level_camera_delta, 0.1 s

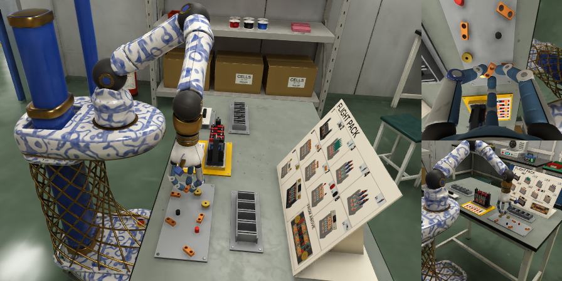R -43 598 715, 0 100 0, -76 0 64, 16, tips 0 -18 147, 13 8 146, -13 8 146. Base. Camera 658, 2 53 85, 100 -4 0

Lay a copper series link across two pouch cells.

R510467538500490500484t500503498i497498499m503498499 B500500500
